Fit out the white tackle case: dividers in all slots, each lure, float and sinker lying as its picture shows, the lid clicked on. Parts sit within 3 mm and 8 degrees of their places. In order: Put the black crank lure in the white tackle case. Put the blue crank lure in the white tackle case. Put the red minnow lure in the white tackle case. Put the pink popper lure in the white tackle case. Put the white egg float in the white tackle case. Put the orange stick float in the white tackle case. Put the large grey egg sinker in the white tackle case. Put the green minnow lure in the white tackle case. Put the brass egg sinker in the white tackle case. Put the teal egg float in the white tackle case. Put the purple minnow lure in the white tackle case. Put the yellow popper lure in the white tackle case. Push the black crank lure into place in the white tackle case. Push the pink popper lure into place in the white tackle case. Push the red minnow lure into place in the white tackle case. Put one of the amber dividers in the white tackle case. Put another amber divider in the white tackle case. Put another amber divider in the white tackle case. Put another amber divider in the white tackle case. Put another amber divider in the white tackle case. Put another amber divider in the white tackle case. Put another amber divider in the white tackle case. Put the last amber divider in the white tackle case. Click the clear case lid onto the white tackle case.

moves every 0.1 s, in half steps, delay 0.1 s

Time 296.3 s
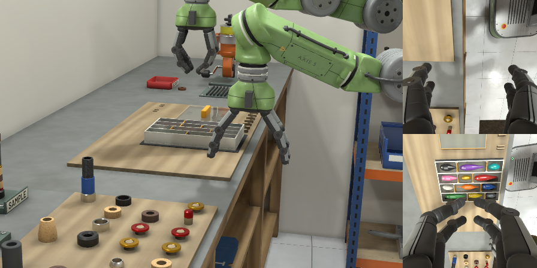C515 R497566643500600500598500480014t519485647i518515646m482514647r482486647e570524662 L526598575500600500598500480126t518574647i518426647m482426646r482574647e600556579

hold
R504502509t500495500i500505500m500506500r500494500
R507510524t500491500i500509500m500510500r500490500
R509520545
R510532566m500505500
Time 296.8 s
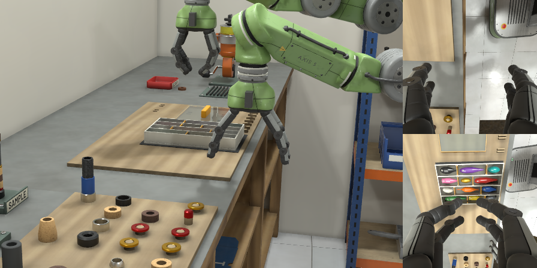C515 R498569649500600500598500480030t519477647i518523646m482523647r482477647e571526664 L526598574500600500598500480126t518574647i518426647m482426646r482574647e600556579

R515542585
R517550600
R520554609
R521556613
R519556612500502500500
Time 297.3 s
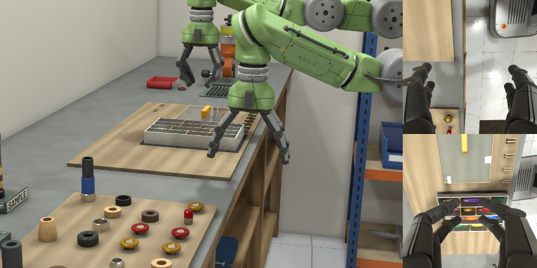C515 R501582675500600499598500480031t519476647i518524646m482524647r482476647e577536677 L526598575500600500598500480126t518574647i518426647m482426646r482574647e600556578

R519556610
R517552602
R516546589
R513536572
R509524551
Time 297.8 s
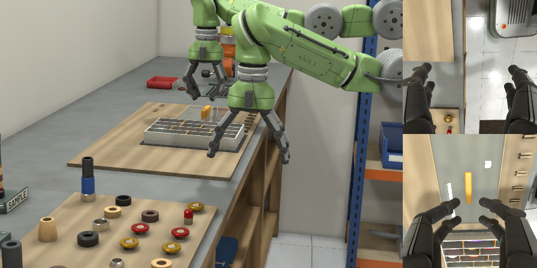C515 R505596701500600499598500479031t519476647i518524646m482524647r482476647e580543687 L526598575500600500598500480126t518574647i518426647m482426646r482574647e600556578

R506514530
R504504509
hold
R502498498
hold
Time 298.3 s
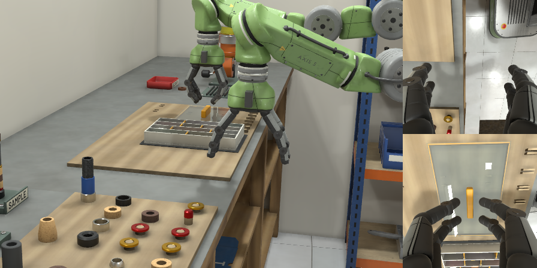C515 R505598704500600499598500479031t519476647i518524646m482524647r482476647e581544689 L526598575500600500598500480126t518574647i518426647m482426646r482574647e600556579

R502504500
R502516502
R503526503
R504530501
R502530500
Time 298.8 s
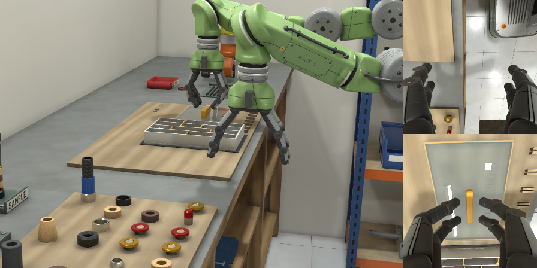C515 R506603705500600500598500479031t519476647i518524646m482524647r482476647e581546689 L526598575500600500598500480126t518574647i518426647m482426646r482574647e600556579

R500524498
R502514498
hold
R502500500
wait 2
Rt500506500i500496500m500495500r500505500
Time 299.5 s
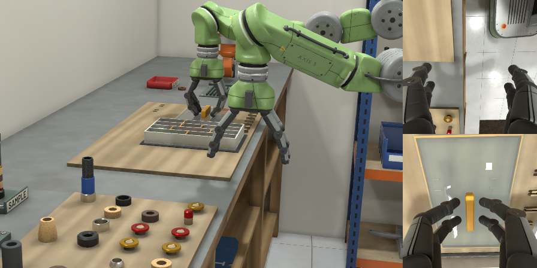C515 R506607705500600500598500479031t519476647i518524646m482524647r482476647e581548689 L526598575500600500598500480126t518574647i518426647m482426646r482574647e600556579

hold
Rt500506500i500496500m500495500r500505500
Rt500506500i500496500m500494500r500505500
Rt500506500i500496500m500494500r500505500
Rt500506500i500496500m500494500r500505500
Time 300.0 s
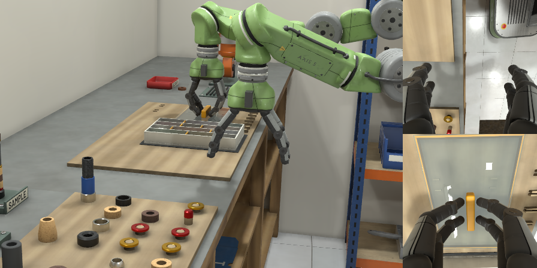C515 R505607705500600500598500479014t519487647i518517646m482515647r482484647e581548689 L526598575500600500598500480126t518574647i518426647m482426646r482574647e600556579

Rt500506500i500496501m500494500r500506500
Rt500501500i500496501m500499500r500505500
Ri500498500m500500499r500506500
Rt500508497i500491497m500489496r500508497
Rt500518491i500478489m500475488r500521488
Rt500526486i500466480m500464479r500533479
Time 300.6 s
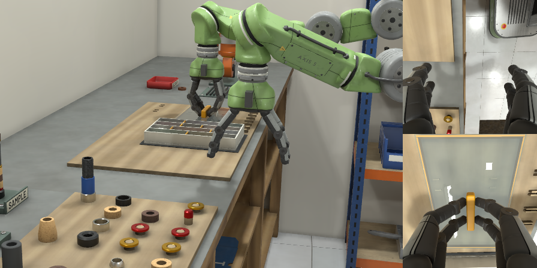C515 R505607705500600500598500479009t519489647i518514647m482513647r482489647e581548689 L526598575500600500598500480126t518574647i518426647m482426646r482574647e600557578

R502490498t500527485i500464478m500463477r500535478
R502476498i500465479r500534479
R502460500
R502446500m500464478
R500448482500516500500
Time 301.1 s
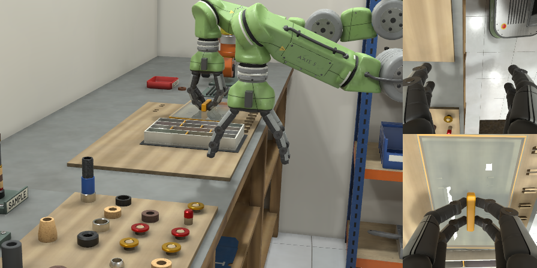C515 R506599705500600500598500479007t519491646i518514646m482513646r482489646e581545689 L526598575500600500598500480126t518574647i518426647m482426646r482574647e600556579

R495468448500542500500
R489486418500564498500
R487496399500578498500
R485498390500586500500e487506456
R485498388500588500500
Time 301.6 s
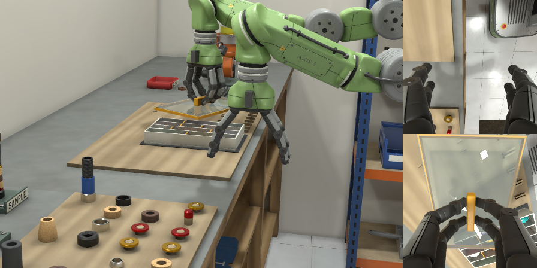C515 R503595683500600500568500427007t519491646i518514646m482513646r482489646e579546680 L526598575500600500598500480126t518574647i518426647m482426646r482574647e600557579

R487498391500588500500
R488500393500588500500
R488500401498580502500
R490498414498570502500
R493502435500554500500
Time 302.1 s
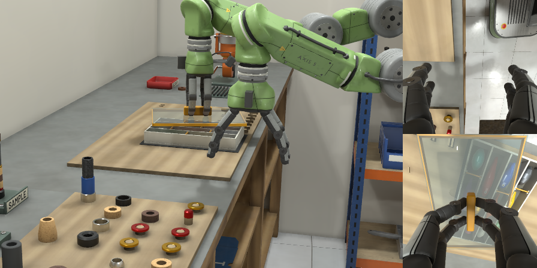C515 R499596653500600500494500400007t519491646i518514646m482513646r482489646e574547668 L526598575500600500598500480126t518574647i518426647m482426646r482574647e600557579

R496508460500534500500
R498510481498518502500
R501504494
hold
hold
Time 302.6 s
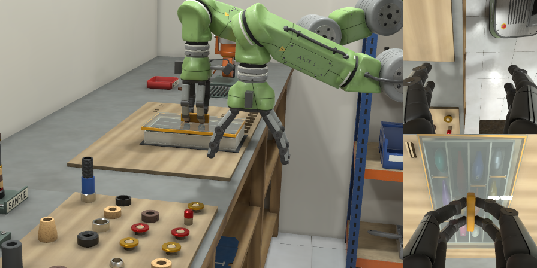C515 R499598649500600500482500402007t519491646i518514646m482513646r482489646e573548665 L526598575500600500598500480126t518574647i518426647m482426646r482574647e600557579

Rt499525486i500464478
hold
hold
R503500503500498500500
R505502505500496500500
R503502505
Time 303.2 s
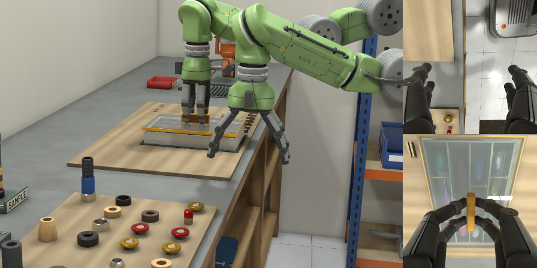C515 R499598649500600500483500401007t519491646i518514646m482513646r482489646e573548666 L526598575500600500598500480126t518574647i518426647m482426646r482574647e600557579

R502502502
R502504500
R502506500
R502508500
R502508500
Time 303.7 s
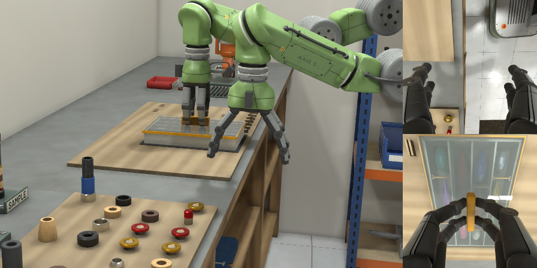C515 R499600649500600500484500401007t519491646i518514646m482513646r482489646e573549666 L526598575500600500598500480126t518574647i518426647m482426646r482574647e600557579

R502504500
R504504501
hold
hold
R504508501
R504514501
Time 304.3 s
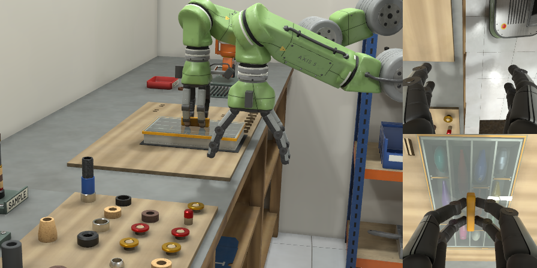C515 R499600649500600500484500401007t519491646i518514646m482512646r482489646e573549666 L526598575500600500598500480126t518574647i518426647m482426646r482574647e600557579

R504518501
R504524501500500500500
R504528501
R504532501t500525485i500465479
hold
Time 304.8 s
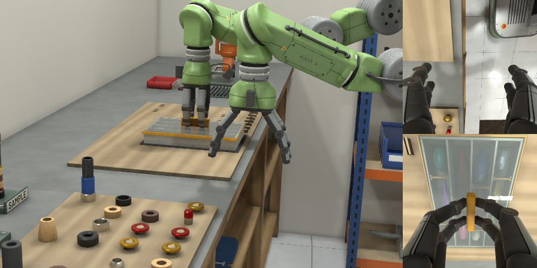C515 R499600649499600500484499401007t519490646i518514646m482512646r482489646e573549666 L527598575500600500598500480126t518574647i518426647m482426646r482574647e600557579

hold
R503524503
R503514503
R503508503
R504500501
R504496501
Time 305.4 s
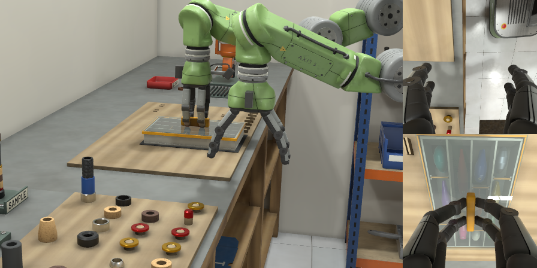C515 R499600649500600500484500401007t519490646i518514646m482512646r482489646e573550666 L526598574500600500598500480126t518574647i518426647m482426646r482574647e600557578

R504494501
R504492501
hold
hold
hold
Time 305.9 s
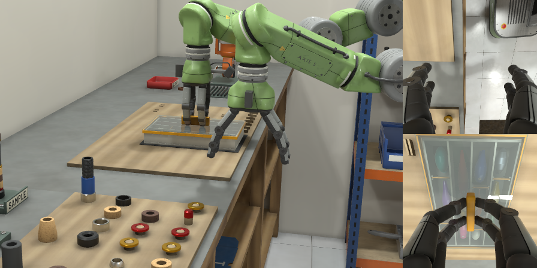C515 R499600649500600500484500401007t519490646i518514646m482512646r482489646e574549666 L526598574500600500598500480126t518574647i518426647m482426646r482574647e600556578

R502492502
R502484502
hold
hold
hold
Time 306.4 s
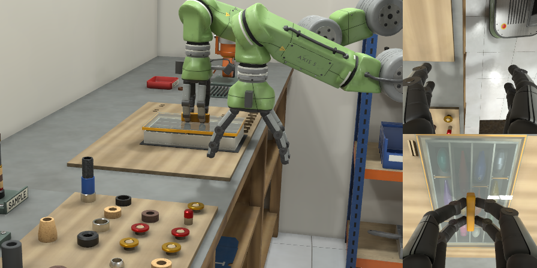C515 R499598650500600500484500401007t519490646i518514646m482512646r482489646e574549666 L526598575500600500598500480126t518574647i518426647m482426646r482574647e600556579

R502498500
hold
R502500500
R502502498500502502500
hold
R504502501
R503504503
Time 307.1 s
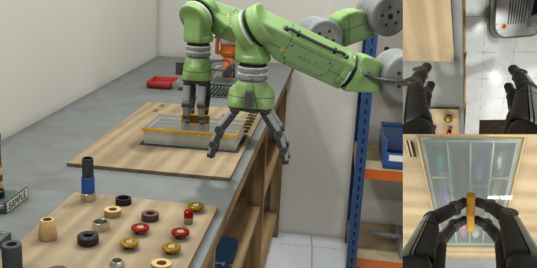C515 R499598649499600500483499401007t519490646i518514646m482512646r482489646e574549666 L526598575500600500598500480126t518574647i518426647m482426646r482574647e600556579

R502506502
R502508500
R502510500
R502506500
hold
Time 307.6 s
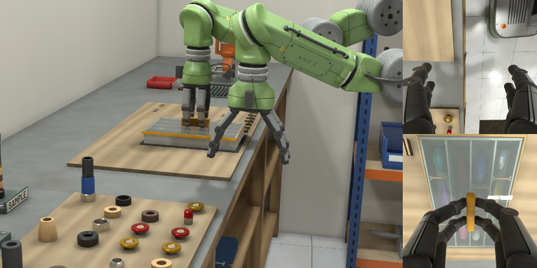C515 R499600649499600500483499401007t519490646i518514646m482512646r482489646e574550666 L526598575500600500598500480126t518574647i518426647m482426646r482574647e600556579

hold
R504508501
R504514501
R504518501
R502524500
R502528500
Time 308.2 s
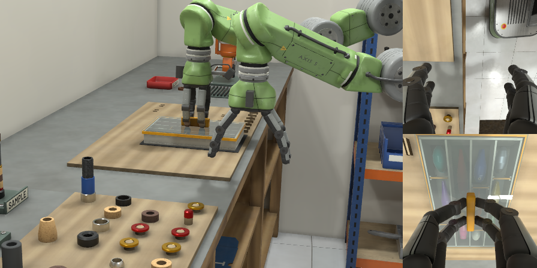C515 R499600649498600499483499401007t519490646i518514646m482512646r482489646e574550666 L527597575500600500598500480126t518574647i518426647m482426646r482574647e600556579

R504532501
R504538501
R504542501
hold
hold
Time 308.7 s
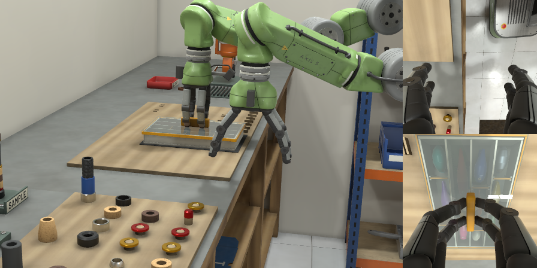C515 R499601649498600499483499401007t519490645i518514646m482512646r482489646e573550666 L527597575500600500598500480126t518574647i518426647m482426646r482574647e600557579

R504532501
R504524501
R504516501
R504508501
R504502501
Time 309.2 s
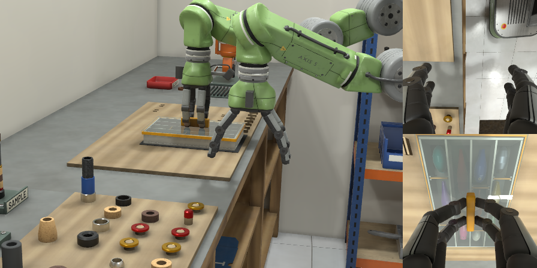C515 R499601649499600500483499401007t519490646i518513646m482512646r482489646e574550666 L526598575500600500598500480126t518574647i518426647m482426646r482574647e600557578

R504498501
R504494501
R504492501
R502490500
hold
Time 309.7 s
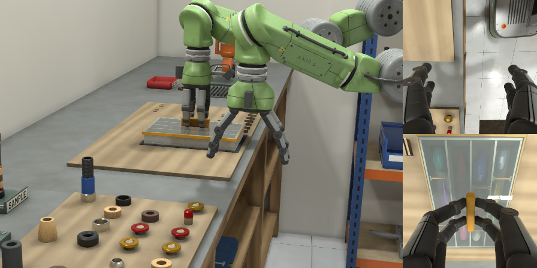C515 R499600649499600500483500401007t519490646i518513646m482512646r482489646e574550666 L526598575500600500598500480126t518574647i518426647m482426646r482574647e600556578

hold
hold
hold
R502498500
R504500501
R504500501
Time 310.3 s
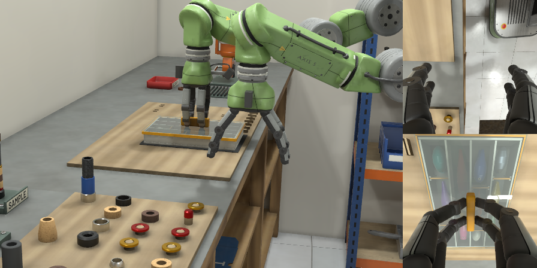C515 R499601649499600500483500401007t519490646i518513646m482512646r482489646e574550666 L526598575500600500598500480126t518574647i518426647m482426646r482574647e600556579

R502500500
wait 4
Rt500520490i500473486m500472485r500527485
Rt500507497i500490496m500490496r500510496
Rt500499500i500501500m500501500r500499500
Rt500499500
Rt500499500i500501500m500501500r500499500
Rt500498500i500502500m500502500r500499500
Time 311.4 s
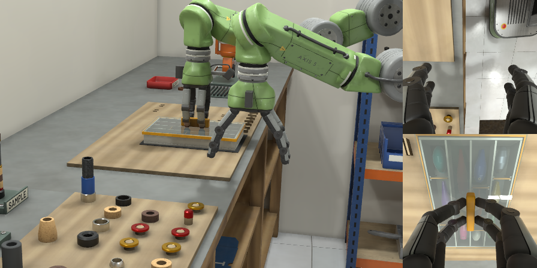C515 R499601649499600500483499401013t519487646i518516646m482515647r482486646e574550666 L526598575500600500598500480126t518574647i518426647m482426646r482574647e600556579

Rt500494500i500505500m500505500r500494500
Rt500487500i500511500m500511500r500488500
Rt500486500i500512500m500512500r500487500
Rt499489500i500511500m500510500r500489500
Rt499493500i500508500m500507500r500492500
R503488503t499500500i500499500m500499500r500501500
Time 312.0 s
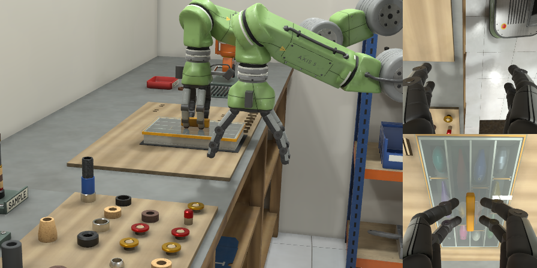C515 R499601649499600500483499401042t518471646i518529646m482527646r482473646e574550666 L526598575500600500598500480126t518574647i518426647m482426646r482574647e600557578

R502472500t500511498i500484497m500484496r500516496
R502450500t501521494i500470491m500470490r500530490
R505436503t501525490i500465484m500465484r500534484
R518430520t500496502i500506502m500508503r500492503
R534430540t500485506i500521508m500518507r500481507
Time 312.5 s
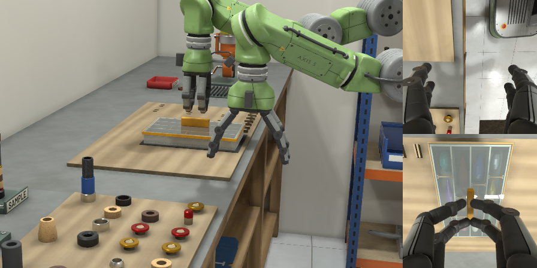C515 R500587651499600500483499401000t519490641i518504639m482507641r482493640e574545666 L526598574500600500598500480126t518574647i518426647m482426646r482574647e600556579

R549438560i500520508
R558450572
R557462567r500497501
R547468555
R536476542m500501500
